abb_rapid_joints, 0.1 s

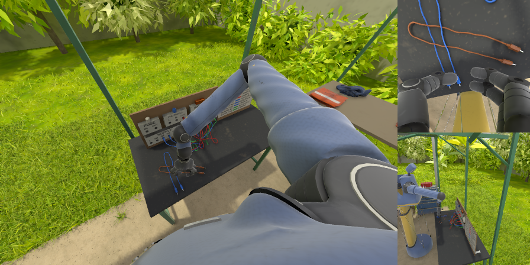R joints 87 30 -126 124 -53 -24 -78, 501 -90 87, 2 10 -100, -25 -96 -10, 24, tips 0 -24 159, 15 23 160, -15 23 160. Torso joints 921. Base. Head -23 49. Camera 129 -37 914, 60 -26 -76, -40 -92 0
MoveAbsJ [87.0,29.7,-126.5,124.4,-52.6,-23.8,-78.5], vmax, fine, tool0;
g_MoveTo 24.5;
Set_thumb [0.0,-24.1,158.8];
Set_index [15.2,22.7,160.1];
Set_middle [-15.2,23.0,160.0];
Set_torso [921.1];
Set_base [0.0,0.0,0.0];
Set_head [-23.3,48.8];

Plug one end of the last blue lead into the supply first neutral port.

MoveAbsJ [83.6,27.7,-126.0,123.6,-52.1,-25.3,-92.1], vmax, fine, tool0;
g_MoveTo 24.4;
Set_thumb [0.0,-24.4,158.3];
Set_index [15.2,22.6,159.8];
Set_middle [-15.2,22.8,159.9];
Set_base [0.1,0.1,0.0];
